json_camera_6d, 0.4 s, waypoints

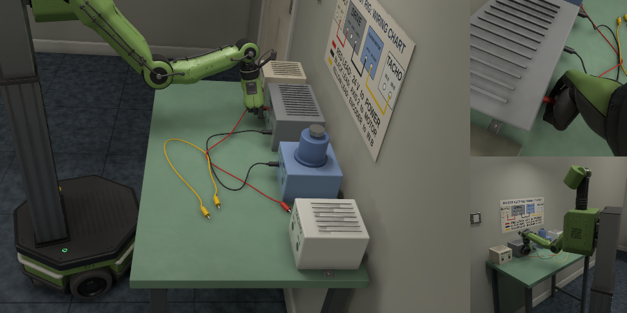R 85 -157 1595, 17 40 90, 1 91 -41, 0, tips 16 38 105, 18 59 107, 6 45 63, -11 43 56. Base. Camera 857, 9 -79 -60
{"arm": {"position": [0.085, -0.157, 1.595], "rotation": [0.985, -0.078, -0.151, 0.009, 0.911, -0.412], "gripper": 0.000, "thumb": [0.016, 0.038, 0.105], "index": [0.018, 0.059, 0.107], "middle": [0.006, 0.045, 0.063], "ring": [-0.011, 0.043, 0.056]}, "base": [0.000, 0.000, 0.000]}

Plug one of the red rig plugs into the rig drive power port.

{"arm": {"position": [0.093, -0.160, 1.596], "rotation": [0.985, -0.085, -0.151, 0.016, 0.912, -0.409], "gripper": 0.000, "thumb": [0.020, 0.051, 0.097], "index": [0.022, 0.044, 0.099], "middle": [0.006, 0.045, 0.063], "ring": [-0.011, 0.043, 0.056]}, "base": [0.000, 0.000, 0.000]}
